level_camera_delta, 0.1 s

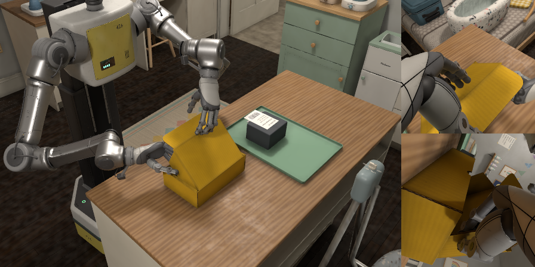R -82 877 936, 82 17 -54, 57 -12 82, 0, tips 16 36 134, 24 50 134, 7 52 135, -11 54 131. L -28 762 1045, -42 91 5, -38 -22 90, 84, tips 10 -1 134, 25 -101 135, 7 -101 135, -12 -102 131. Base. Camera 1822, -1 62 79, 100 1 0

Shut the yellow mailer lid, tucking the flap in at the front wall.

R500501500501500500500t498515495i498495497m499496497r500495498 L479509470509479498501t500500500i500500500m500500500 B500500500
